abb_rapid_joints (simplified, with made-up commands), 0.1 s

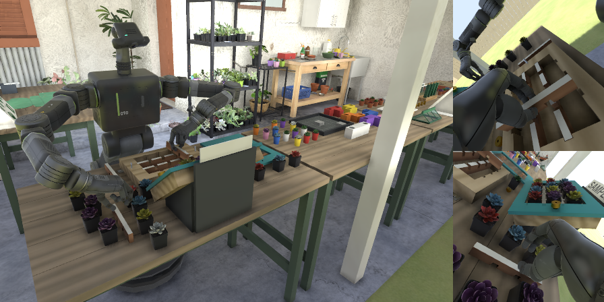R joints 89 38 -86 43 137 -83 -89, 602 -253 89, 0 24 -97, 3 97 24, 24, tips 15 27 124, 24 66 125, 7 67 125, -10 40 66, -21 39 59. L joints 83 68 -87 133 110 -43 -39, 312 107 88, 0 -24 -97, 0 97 -24, 9, tips 15 -33 124, 24 -57 125, 6 -57 125, -11 -42 56, -22 -42 51. Torso joints 228. Base. Camera 1403 -457 627, -72 56 -41, 60 80 3
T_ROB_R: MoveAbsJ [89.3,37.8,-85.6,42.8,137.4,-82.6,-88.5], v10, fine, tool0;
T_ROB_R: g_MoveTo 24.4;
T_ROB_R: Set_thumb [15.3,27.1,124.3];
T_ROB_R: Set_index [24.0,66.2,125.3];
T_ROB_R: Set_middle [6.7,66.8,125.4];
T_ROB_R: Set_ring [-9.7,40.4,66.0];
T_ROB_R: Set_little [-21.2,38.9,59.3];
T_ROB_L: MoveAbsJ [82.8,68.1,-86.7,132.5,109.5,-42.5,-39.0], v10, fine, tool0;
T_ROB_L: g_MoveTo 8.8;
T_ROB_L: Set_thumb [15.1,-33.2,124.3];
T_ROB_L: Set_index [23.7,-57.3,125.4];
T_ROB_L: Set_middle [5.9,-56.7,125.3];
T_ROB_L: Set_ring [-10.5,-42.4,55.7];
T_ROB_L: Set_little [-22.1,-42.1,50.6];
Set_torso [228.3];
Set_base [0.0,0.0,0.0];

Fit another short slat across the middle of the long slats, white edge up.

T_ROB_R: g_MoveTo 24.1;
T_ROB_R: Set_thumb [15.5,27.0,124.4];
T_ROB_R: Set_index [24.1,66.1,125.3];
T_ROB_R: Set_middle [6.6,66.1,125.5];
T_ROB_R: Set_ring [-9.8,40.6,65.3];
T_ROB_R: Set_little [-20.6,38.7,58.8];
T_ROB_L: MoveAbsJ [82.6,68.2,-86.6,132.3,109.8,-42.6,-39.4], v20, fine, tool0;
T_ROB_L: g_MoveTo 0.0;
T_ROB_L: Set_thumb [16.8,-52.5,117.5];
T_ROB_L: Set_index [21.5,-48.8,121.5];
T_ROB_L: Set_middle [5.2,-47.4,121.2];
T_ROB_L: Set_ring [-10.8,-42.6,55.6];
T_ROB_L: Set_little [-21.4,-41.2,51.2];
Set_base [0.1,0.0,0.0];
